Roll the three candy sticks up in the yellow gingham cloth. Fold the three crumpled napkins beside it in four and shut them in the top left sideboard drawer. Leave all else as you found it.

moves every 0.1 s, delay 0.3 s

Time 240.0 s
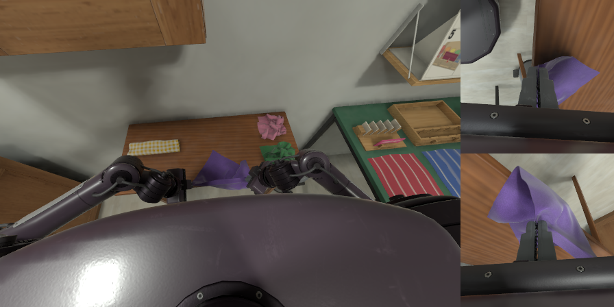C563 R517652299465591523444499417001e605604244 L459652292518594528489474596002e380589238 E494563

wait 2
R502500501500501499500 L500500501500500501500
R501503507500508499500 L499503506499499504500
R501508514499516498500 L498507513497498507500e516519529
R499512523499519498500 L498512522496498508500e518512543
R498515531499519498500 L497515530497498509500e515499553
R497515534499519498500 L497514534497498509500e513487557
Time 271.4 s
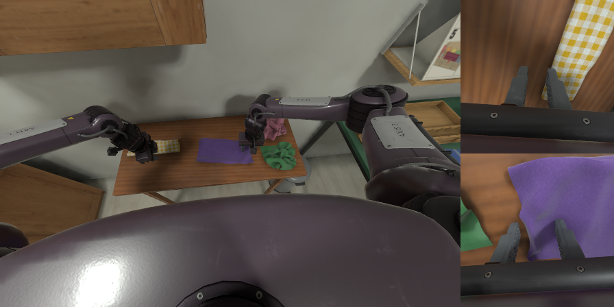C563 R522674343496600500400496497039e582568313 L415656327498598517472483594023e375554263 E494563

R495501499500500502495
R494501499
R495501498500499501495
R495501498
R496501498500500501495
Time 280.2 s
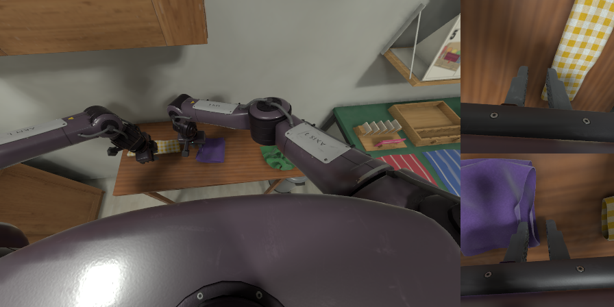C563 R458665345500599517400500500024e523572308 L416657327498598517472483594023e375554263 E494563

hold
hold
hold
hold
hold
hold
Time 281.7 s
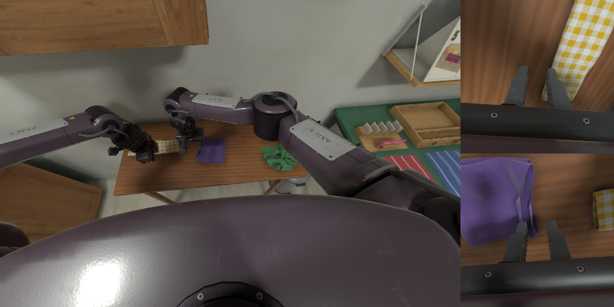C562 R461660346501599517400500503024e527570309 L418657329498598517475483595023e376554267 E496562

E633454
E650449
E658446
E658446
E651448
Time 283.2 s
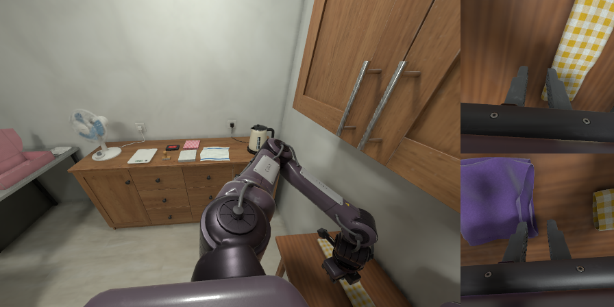C531 R610670266517599499503500600024e573580201 L594667309517598501595483525023e532564352 E586531

E499501
E489504
E467512
E438523
E407534
E380544
E360551
E347556
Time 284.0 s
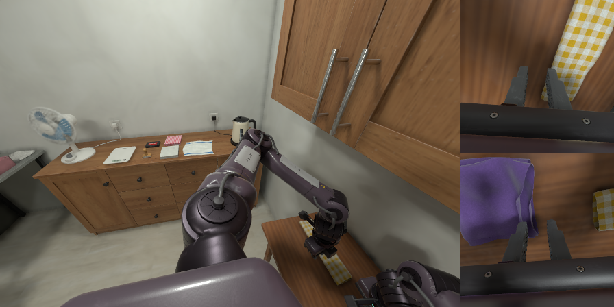C536 R599668291516599503481500598024e577578219 L573665329517598505587483545023e503562356 E573536

E343558
E349556
E363550
E385542
E414532
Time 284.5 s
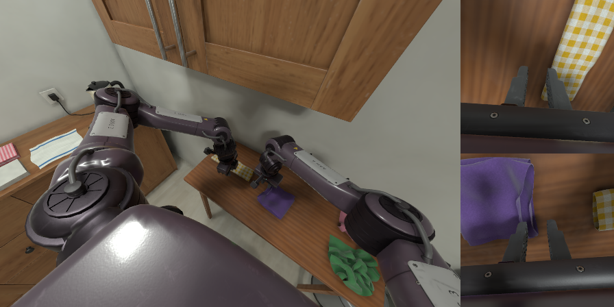C553 R523663347509599514415500553024e560572282 L478659355508598516527483595023e410557323 E527553

E447520
hold
hold
hold
hold
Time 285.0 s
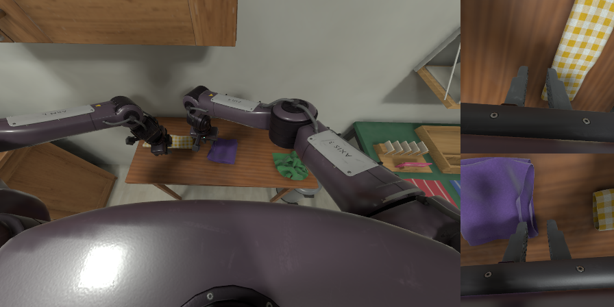C562 R471660349502599517401500512024e533570306 L427657336500598518484483597023e380554278 E501563

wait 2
R519500496498500501503
R536500493496501502505
R542501493495502503500
R538501492494501503508
R532502492494501503500
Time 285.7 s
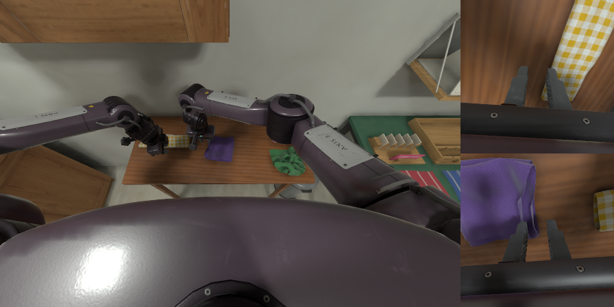C563 R475660347501599515401500510024e542571309 L426657335500598518482483597023e380554276 E500563

R527502493494501503503
R523503494494501502500
R519504494495501502500
R516506495
R513508496499500501500
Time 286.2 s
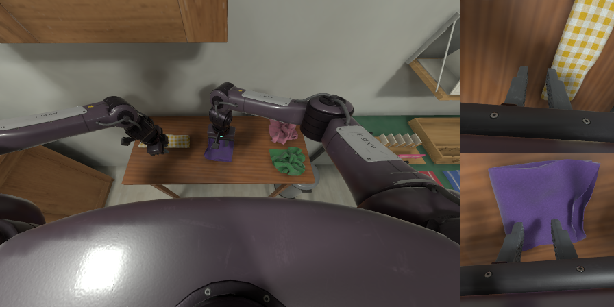C563 R490661344496600505401495512034e557573310 L425656335500598518482483597023e378554275 E500563

R511512497
R508514497
R504509497
hold
hold
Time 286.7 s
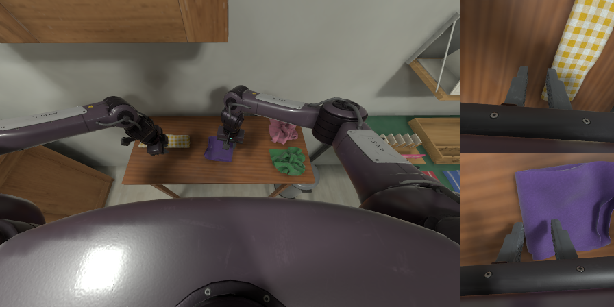C563 R499667342494600500401494513034e565576308 L425657335500598518482483597023e378554276 E500563

hold
hold
R501499500
hold
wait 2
R501503499
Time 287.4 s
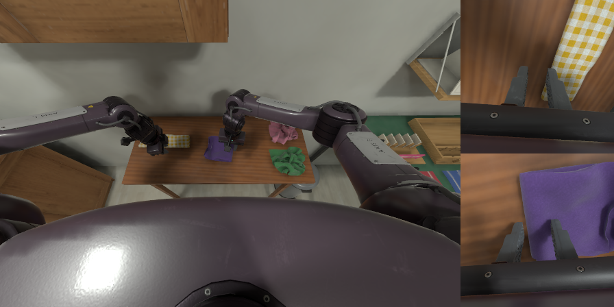C563 R499668342494600500401494513034e565577308 L425657335500598518482483597023e379554275 E500563

R502508499500500500503
R502509499
R501507499
R501505499
R501504499
R501503499
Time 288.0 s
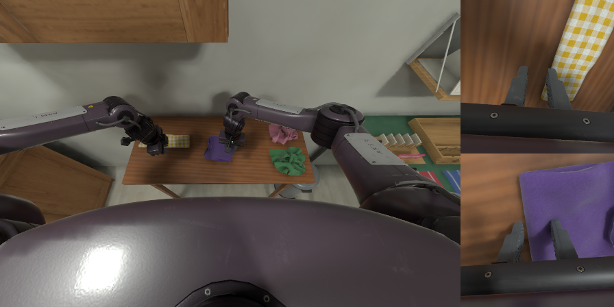C563 R500671342494600500401494513034e565578307 L425657335500598518482483597023e379554275 E500563

R501503499
hold
R501501499
hold
hold
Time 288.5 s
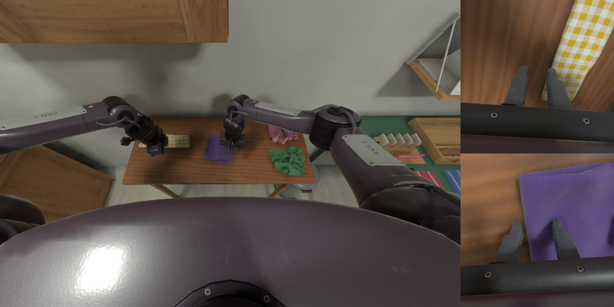C563 R500674342494600500401494513037e564579307 L425657335500598518482483597023e379554276 E500563

hold
R501501499500500500497
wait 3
R501501499500500501497
hold
R501501499500500500497
R500501499
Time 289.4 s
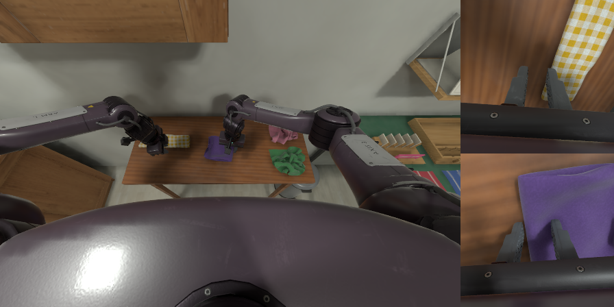C563 R500674342495600500401495513033e564579307 L425657335500598518482483597023e379554276 E500563

R498501499500500500497
hold
R499501499500500500497
R498501499
R498501499500500500497
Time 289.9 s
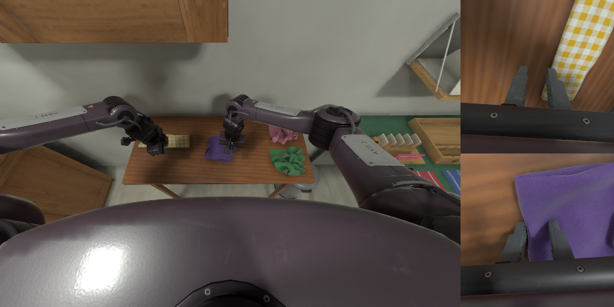C563 R499674343495600500401495514028e563579307 L425657335500598518482483597023e379554276 E500563

R498501499
R499501499500500500497
R499501499
R498501499500500500497
hold
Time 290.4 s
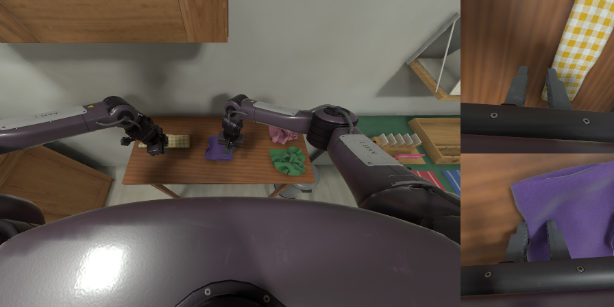C563 R498674343494600500401494514020e562579307 L425657335500598518482483597023e379554276 E500563

R499501498500500500497
R498501499
R497501499500500500497
R497501499
R497501499500500500497
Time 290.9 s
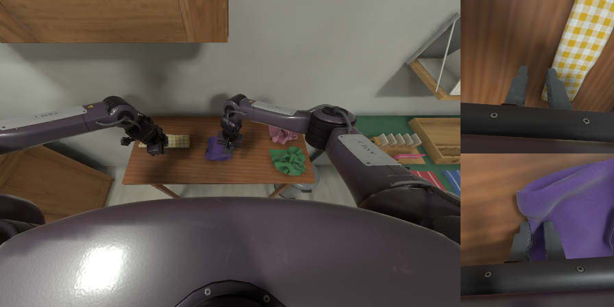C563 R497674343495600500401495514015e561579307 L425657335500598518482483597023e379554276 E500563

hold
R500501498500500500497
hold
R502502499500500500497
hold
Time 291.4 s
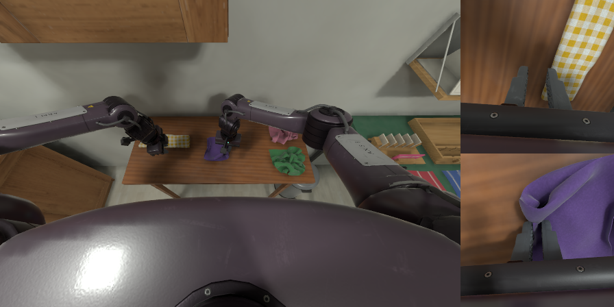C563 R495674343495600500401495514006e559579308 L425657335500598518482483597023e379554276 E500563

hold
hold
R502494498502499500500
R502487498504499499507
R501482498504499499500e504490504
R501480497504499498500
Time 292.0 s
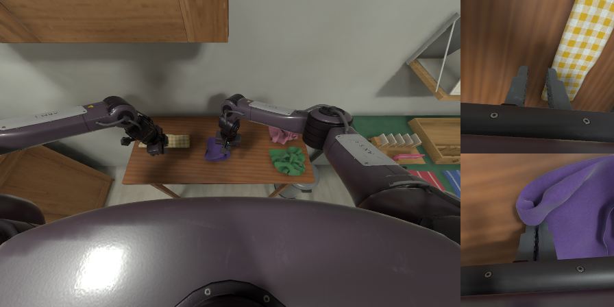C563 R496673343495600501401495513002e560579308 L425657335500598518482483597023e379554276 E500563

R501479497504498498500
R501479497505498499500
R503477497507497499500
R505474497510496499500
R508471497511496499500
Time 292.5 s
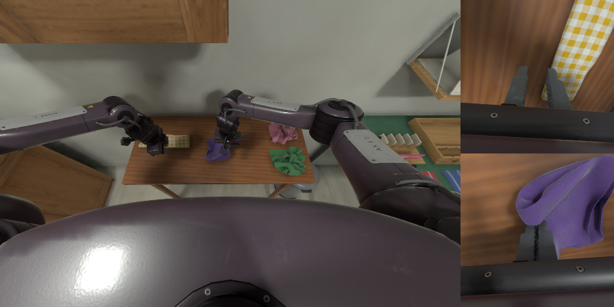C563 R496665342497600508401496510003e563575309 L425657335500598518482483597023e379554276 E500563

R511470497511496499500
R512469496511495499500e516480502
R514469496511495499500e515472503
R515471497510496499500e515471502
R515474497510496499500e512472500
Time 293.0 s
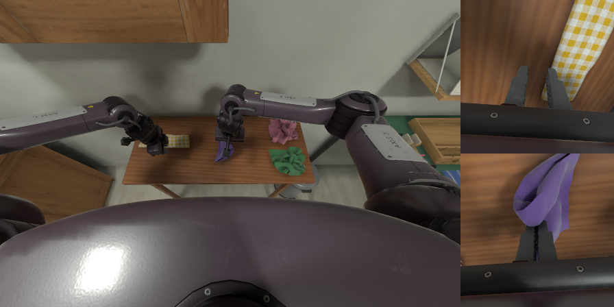C563 R499648341497596528400497502003e574566310 L425657335500598518482483597023e379554276 E500563

R514478497511495499500e512477498
R513482497510495499500
R511487497508495500500
R510491498507495500500
R509494498506494500500
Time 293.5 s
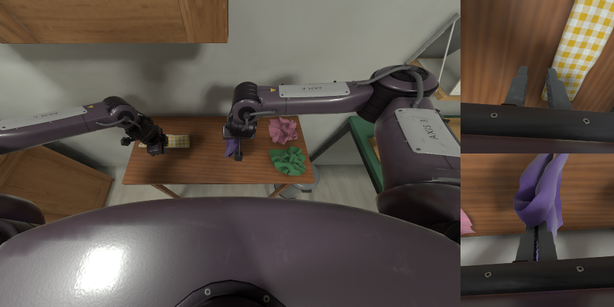C563 R506635340496589545400499493003e580554310 L425657335500598517482483597023e379554276 E500563

R508496498505494501500e519507489
R506497498503497501500
hold
hold
hold
